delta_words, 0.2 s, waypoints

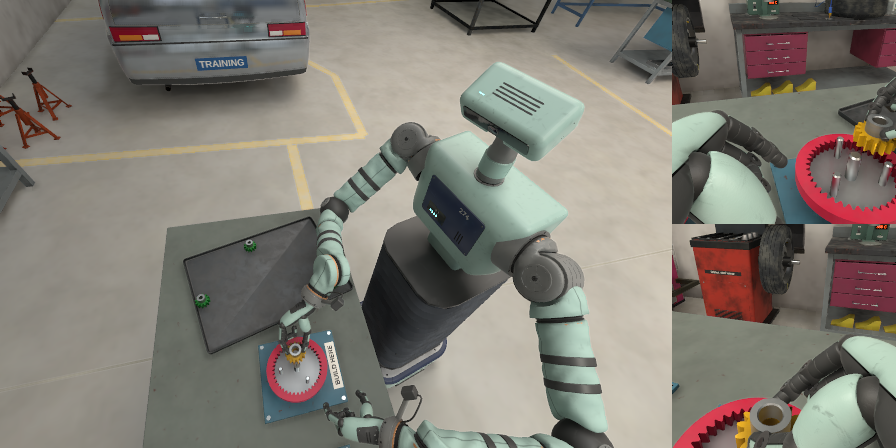R -35 746 225, 11 72 -69, -99 0 -15, 12, tips 14 22 104, 13 55 105, 5 38 52. L 75 730 117, -24 71 66, 94 0 34, 40, tips 12 -3 104, 13 -75 106, 5 -36 62. Base. Camera 878, 6 77 63, 100 -8 0

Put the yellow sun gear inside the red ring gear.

R right 3 down 5 near 19 ccw 1 close 12t502512497i500490497m500500500 L right 0 open 1t500499500i499499500m500500500 B500500500
